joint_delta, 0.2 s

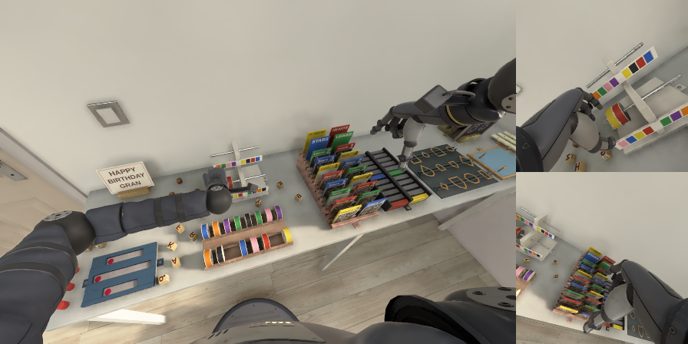R joints 23 107 -8 133 87 -62 45, 411 -349 1207, 0 0 -100, 100 0 0, 72, tips 15 -12 123, 16 105 124, 6 43 74, -10 40 67, -21 39 59. L joints 56 27 -91 102 0 -83 96, 564 68 924, 33 5 -94, -93 -14 -33, 40, tips 15 -9 124, 15 -84 126, 6 -43 71, -10 -41 62, -22 -40 56. Torso joints 799. Base. Camera 126 -11 1506, 64 -8 -77, -13 -99 0

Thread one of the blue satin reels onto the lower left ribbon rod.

R500500498501498501501499t500500500i500500500m500500500r500500500l500500500 L483546500562534489499499t500499500i500500500m500500503r500500502l500500502 T501 B500500500
